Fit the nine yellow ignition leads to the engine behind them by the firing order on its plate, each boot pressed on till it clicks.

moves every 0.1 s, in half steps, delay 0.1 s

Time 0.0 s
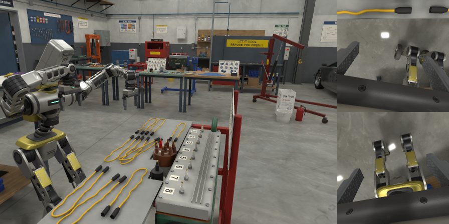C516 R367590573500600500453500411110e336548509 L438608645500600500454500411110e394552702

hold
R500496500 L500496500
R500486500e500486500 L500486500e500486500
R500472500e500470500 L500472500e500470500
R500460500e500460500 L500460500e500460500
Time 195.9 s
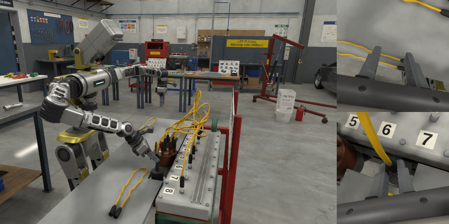C516 R491630501564575519528500404016e400558457 L491604647500600500484500401041e443550701

hold
R498522499
R498534499
R498538501
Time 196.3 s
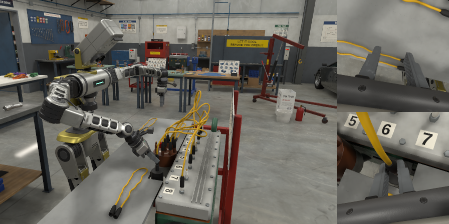C516 R491631501565574519528500404016e400559457 L491604647500600500484500401041e443550701

R498542501500500506500
R496544499
R498544499
hold
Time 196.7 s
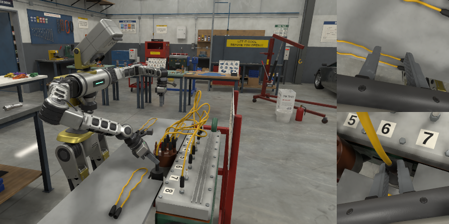C516 R491632501565573519528500404016e400560458 L491604648500600500484500401041e443550701

R498536501
R498526501
R498514501
R498504501
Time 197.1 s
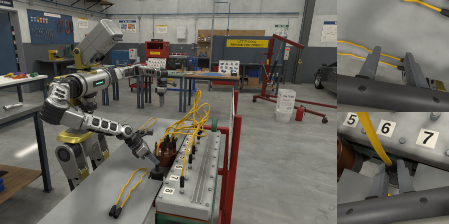C516 R491632501564574519528500404016e400560458 L491604647500600500484500401041e443550701

R496494501
hold
R498492501
hold
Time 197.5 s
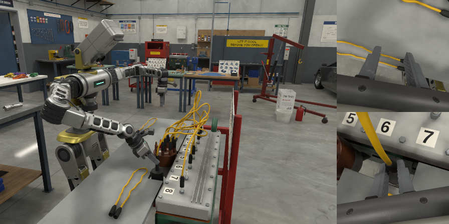C516 R491632501563576519528501404016e400559458 L492604647500600500484500401041e443550701

hold
R496492501500500500511
hold
hold
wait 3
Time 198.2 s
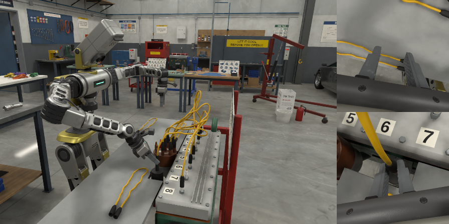C516 R491632501563576519528501404027e400559458 L492604647500600500484500401041e443550701

R498498499
R484486494
R466466489498500501500
R450444485496500507500
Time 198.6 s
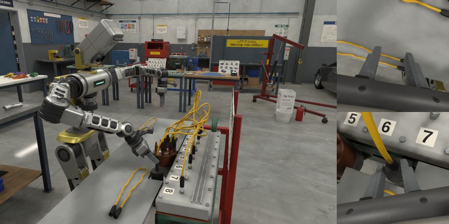C516 R488629500562576518528501404027e395557456 L492604647500600500484500401041e443550701

R441432483494502516500
R439424482494502524500
R439422482493506527500
R453440482494516524500
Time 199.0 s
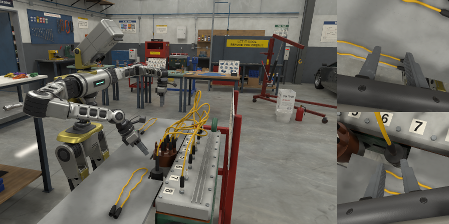C516 R476614496553584514526500403027e384551454 L492604647500600500484500401041e443550701

R474466482497528519503e498478501
R489482482498534515500
R496488485499536511500
R498492484499536511500
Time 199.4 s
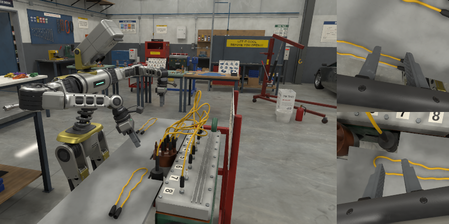C516 R470607492543590502506500400030e385547455 L492604647500600500484500401041e443550701

R498492484501538510500
R498492484501538510500
R496492485501536510503
R496492485503536510500
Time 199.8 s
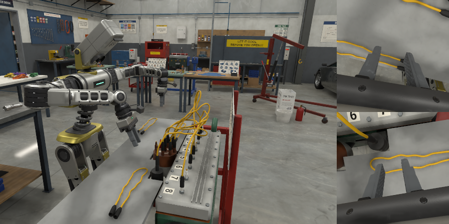C516 R469605489535593492478500403030e390545456 L492604647500600500484500401041e443550701

R498492484505536509500
R498492486505536509500
R496492487502536508500
R496492485504536507500e514488504
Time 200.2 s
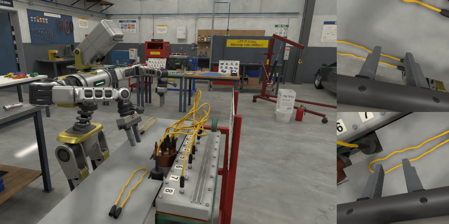C516 R469603486525596486452500412033e393543457 L492604647500600500484500401041e443550701

R496492485507536509504e512484505
R496494485507538509500e514492504
R496494485506538507500e509494504
R498492484506536507500e509496504
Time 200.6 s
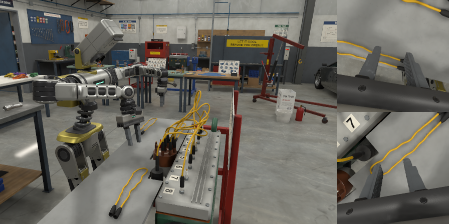C516 R468602483516598485430500429037e396541457 L492604647500600500484500401041e443550701

R496492487508536506500e507498502
R496492487508536506500
R496494487508536506503
R498494486507536504500
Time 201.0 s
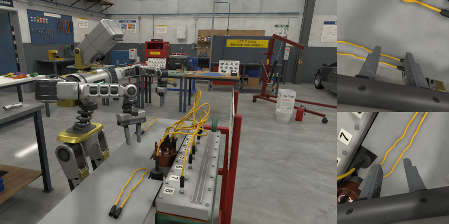C516 R467600479507599487413500451037e397541458 L492604647500600500484500401041e443550701

R498494486509536504500
R496496485509536504500
R496498485509536502500
R496498485509536502500
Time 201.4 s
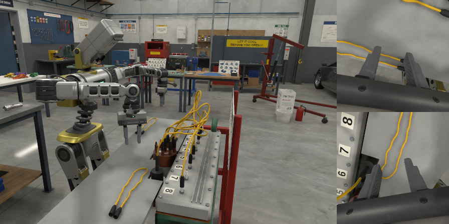C516 R466599476501600494402500480040e397541458 L492604647500600500484500401041e443550701

R496498487511536501500
R498498486510538499500
R498500486508538500500
R496500487508536500500
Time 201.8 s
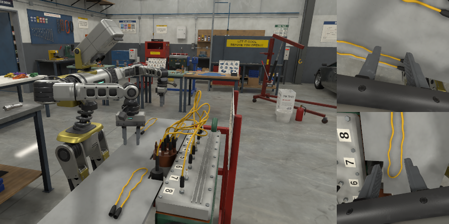C516 R466598473500600500400500504040e395542457 L492604647500600500484500401041e443550701

R496500487510536499500e487498497
R498500484510536497500
R498498484509536495500
R498500486509536495500
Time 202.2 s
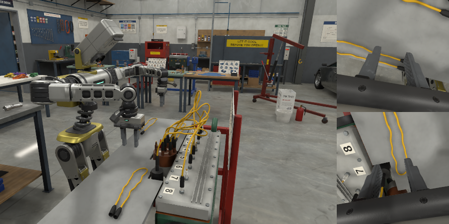C516 R465598470502600507405500531040e392543456 L492604647500600500484500401041e443550701

R496500487510536497500
R498500486509536495500
R498500486507536494500
R496502487507536494500
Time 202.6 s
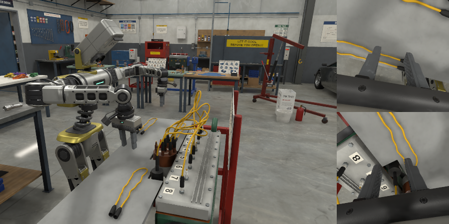C516 R465598467508599512417500556040e387545455 L492604647500600500484500401041e443550701

R498500486507536494500
R498500484507536494500
R498500484506536492500
R498500486506536492500
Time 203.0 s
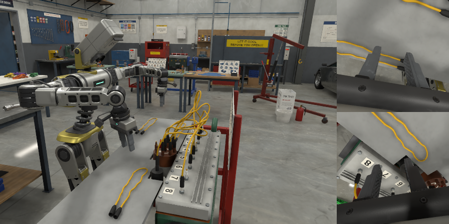C516 R464599464516598514435500576040e382547454 L492604647500600500484500401041e443550701

R498500486506536492500
R498500486506536492500
R498500484504538491500
R498500484504538491500
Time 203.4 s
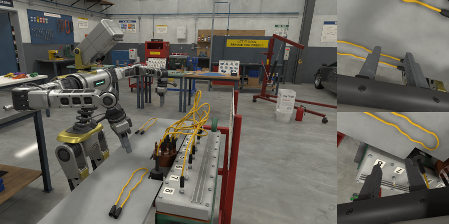C516 R464599461526596512459500591040e376549454 L492604647500600500484500401041e443550701

R498500484504536491500
R498500486502536491500
R498500484501536489500
R498500484501536489500
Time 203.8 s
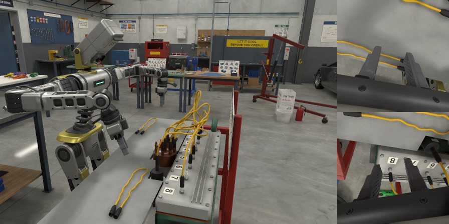C516 R463599457535593505485500599040e371551454 L492604647500600500484500401041e443550701

R496504485499536490503
R498506484499536490500
R498508486499536490500
R498510484498538492500
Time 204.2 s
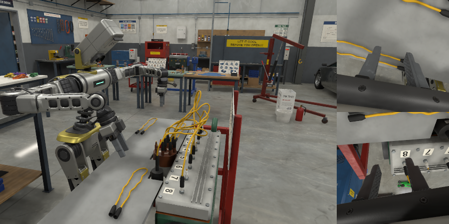C516 R462599454543590495512500599043e366553455 L492604647500600500484500401041e443550701

R498512484498538492503
R498514484497536490500
R496518485497536490500
R496518485495538491500
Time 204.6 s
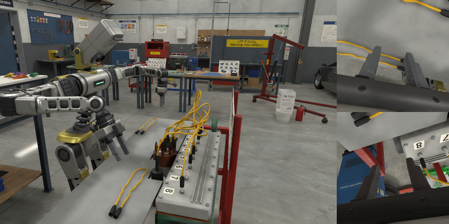C516 R462602450545587481539500592046e365554455 L492604647500600500484500401041e443550701

R496520485495538491505
R498520484493536491500
R498522484494536493503
R498520484494536493500
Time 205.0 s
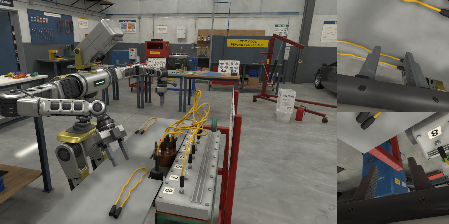C516 R461606447543583465563500578054e367554455 L492604647500600500484500401041e443550701

R496520485494538493500e526490497 Le499500498
R496520485492538494500
R498520484492536494505
R496524485492536494500
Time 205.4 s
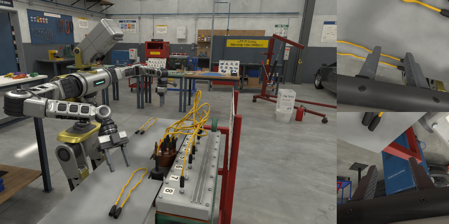C516 R460611444535579450582500558059e374552454 L492604647500600500484500401041e443550701

R496522485490538494503
R496520485491538496500
R496520485491536496500e551496504
R496520485491536496500
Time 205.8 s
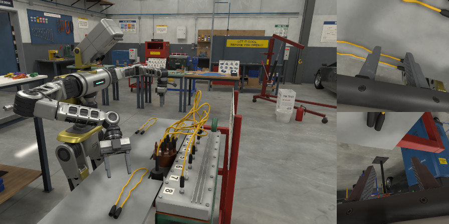C516 R459616440522574436594500533062e384552454 L492604647500600500484500401041e443550701

R496518485491538498505
R496520485491538498500
R496520487491534498500
R498514492494520500500
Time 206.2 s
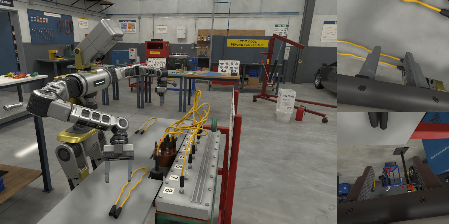C516 R459620437504569428600500506067e395553456 L492604647500600500484500401041e443550701

R499504498498506501500
hold
hold
R498516494496514501503
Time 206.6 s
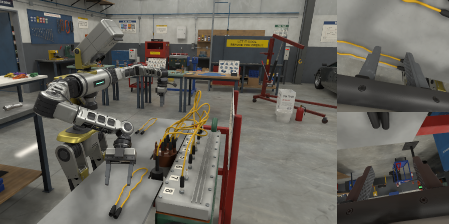C516 R458621436500568426600500500067e396554456 L492604647500600500484500401041e443550701

R497532488494528502500
R497546490494524502500
R498548494496512499500
R499532498e519510507
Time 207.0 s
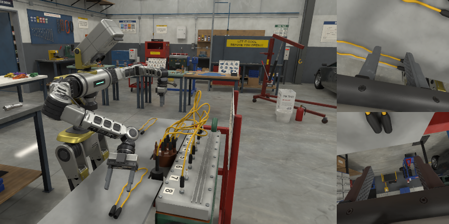C516 R458628434488565425599500485070e404558459 L492604647500600500484500401041e443550701

R500512500500502500500
hold
hold
R507520509500500500478
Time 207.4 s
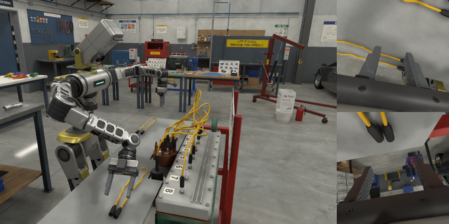C516 R458631434487565425599500483070e405558459 L492604647500600500484500401041e443550701

R513542515500500500460
R515552517500502500460
R514550515500502500487
R510542512
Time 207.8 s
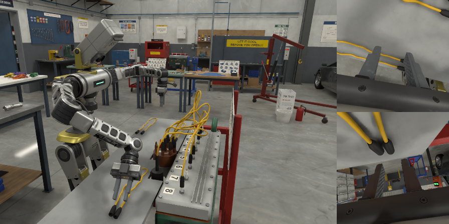C516 R460640437486564425598500482029e412563463 L492604647500600500484500401041e443550701

R504532505
R500524500
R502520499
R514512498
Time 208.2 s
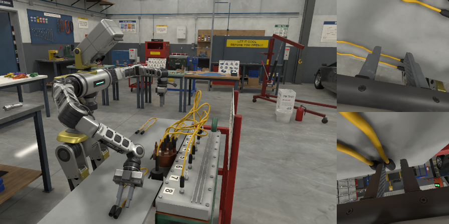C516 R461646438487564425598500482027e414567465 L492604647500600500484500401041e443550701

R526504495
R530498496
R528492494500500500507
R515478494
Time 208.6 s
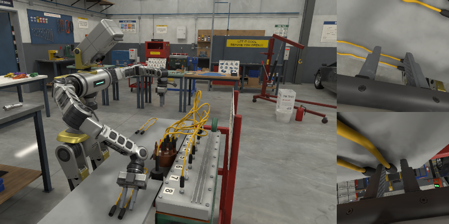C516 R466647437486564425598500482031e418568467 L492604647500600500484500401041e443550701

R498464492500500500526
R480464489
R472472483e474474480
R482486486
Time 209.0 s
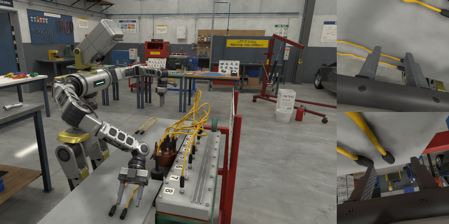C516 R465641435486564425598500482060e413563464 L492604647500600500484500401041e443550701

R495496495
hold
hold
R499508490500494500479
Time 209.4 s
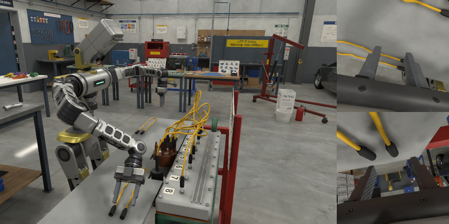C516 R463639434486564425598500482060e413563463 L492604647500600500484500401041e443550701

R500516479500490500472
R500524479500490500500
R501528487500494500500
R499528496500496500500
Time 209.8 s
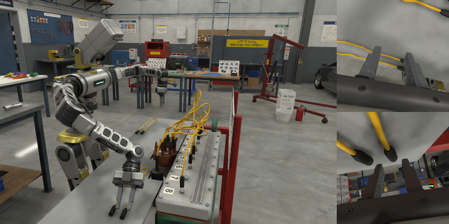C516 R463644430491564424599500488032e412565463 L492604647500600500484500401041e443550701

R500524500
R500514500
hold
hold
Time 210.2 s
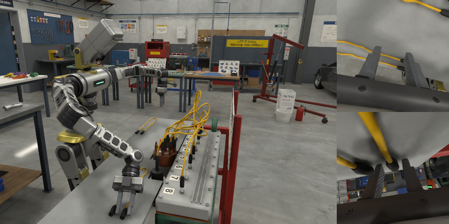C516 R463647430492565424599500489032e413566464 L492604647500600500484500401041e443550701

R501500502500500500468
R500500500
hold
hold
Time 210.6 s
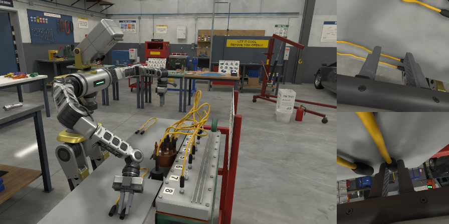C516 R463647430492565424599500489016e413566464 L492604647500600500484500401041e443550701

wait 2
R500472500
R501442504502500499500
R504422522510504497500
R506416542518506497500
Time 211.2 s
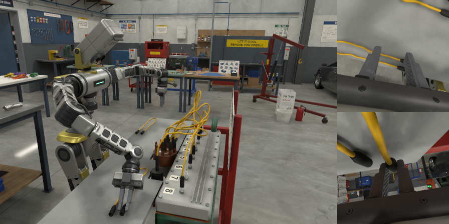C516 R463639431492566425599500489016e409561461 L492604647500600500484500401041e443550701

R511420561526508497500
R513430577534508497500e490460494 Le498500501
R514440586536510496500
R514446586536510494500
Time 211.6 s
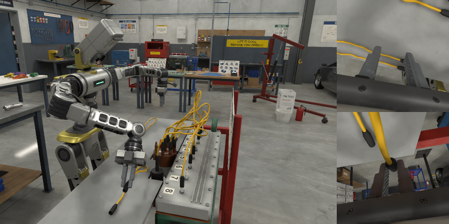C516 R466623445491580441599500484016e406553460 L492604647500600500484500401041e443550701

R514454586538510494500
R514460586537510492500
R514468586537510492500
R515474585537510492500
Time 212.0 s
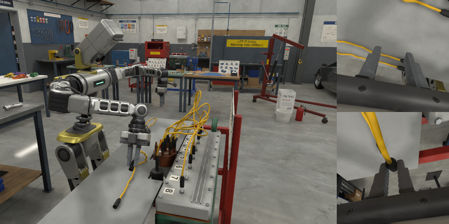C516 R469613464492593465597500477016e406550460 L492604647500600500484500401041e443550701

R515482585537510490500
R516490587537510490500e500500500
R514496586536508488500
R514500586536508488500
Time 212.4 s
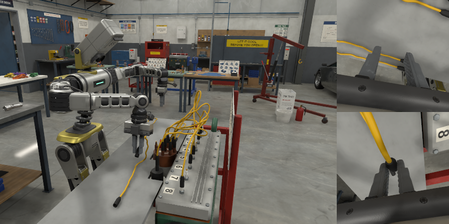C516 R472610482498600492595500469016e406550460 L492604647500600500484500401041e443550701

R514502586536510488500
R515502585536510488500
R515502585536510486500
R515502585536510486500e497512497
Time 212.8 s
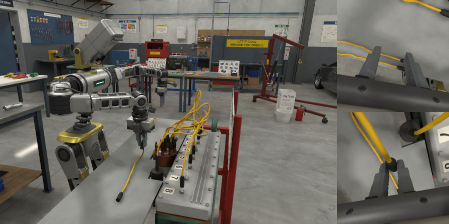C516 R475610501507598518593500463016e406554460 L492604647500600500484500401041e443550701

R515504585535510484500
R514506586535508484500
R513506584535508484500
R515508583533510485500
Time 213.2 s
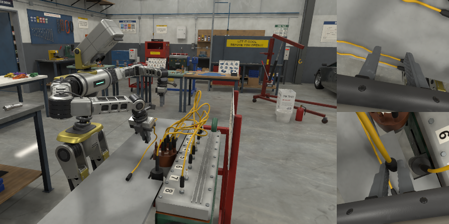C516 R478611519520589541590500457016e406558460 L492604647500600500484500401041e443550701

R518524580529508484500
R519540576523506487500
R522548564514504492500
R525546553
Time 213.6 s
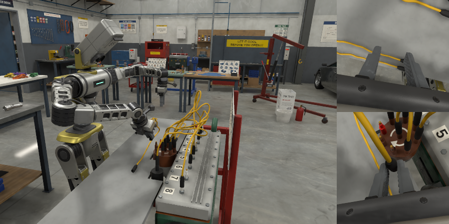C516 R483619538531576557587500451016e410566462 L492604647500600500484500401041e443550701

R527532544
R523518537e541506526
R513508523e525498516
hold
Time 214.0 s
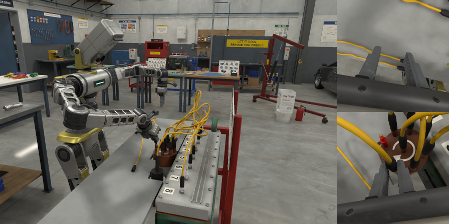C516 R487624546532576557587500451016e418568467 L492604647500600500484500401041e443550701

hold
hold
hold
hold
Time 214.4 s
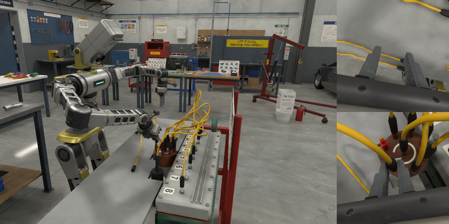C516 R487624546532576556587500451016e418568467 L492604647500600500484500401041e443550701

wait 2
R500508500
R500516500
R500520500
R500520500
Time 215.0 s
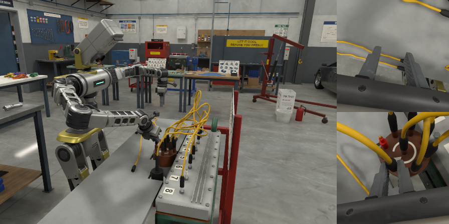C516 R487626546532576557587500451016e418569468 L492604647500600500484500401041e443550701

R500518500
R500516500
R500514500
R498514501
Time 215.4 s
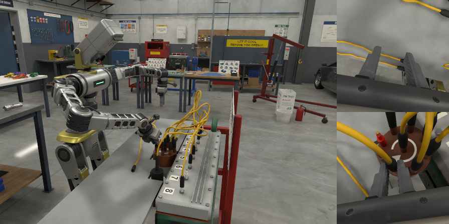C516 R488630546532576557587499451016e418571468 L492604647500600500484500401041e443550701

hold
hold
hold
R498522501
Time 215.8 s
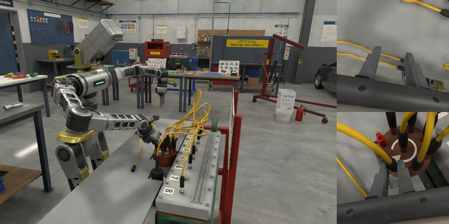C516 R488630546533575557587499451016e418571468 L491604647500600500484500401041e443550701

R498534501
R498536501
R498542499
R498544499
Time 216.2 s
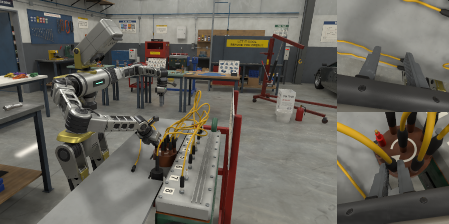C516 R488631546534574558587498451016e417572468 L491603647500600500484500401041e443550701

R498544501
hold
R498536501
R498526501
R498514501
